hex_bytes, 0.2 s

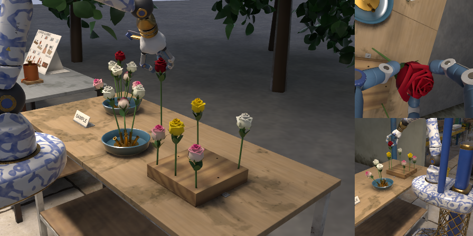R -57 286 1288, 20 83 53, 81 -44 38, 47, tips 0 -30 146, 28 16 146, -28 16 146. Base. Camera 611, 1 35 94, 100 -2 0

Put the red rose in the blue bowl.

A056E185B850860761C68800800800800800800800800800800800800
